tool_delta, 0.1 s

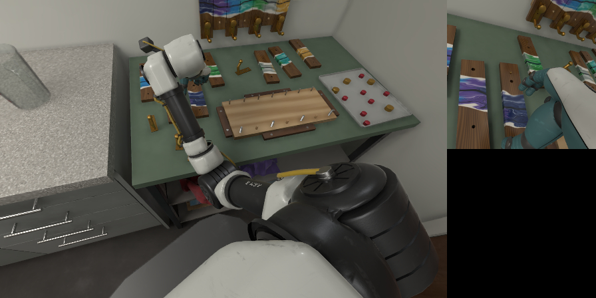R -94 435 512, -20 98 8, 26 -3 97, 77, tips 15 1 124, 23 93 125, 6 93 125, -10 40 66, -21 39 60. Base. Head -39 54. Camera 528, 4 84 54, 100 -5 0

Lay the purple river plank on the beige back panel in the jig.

R524503517493498531501t500499500i500501500m500500500r500500500l500500500 B500500500
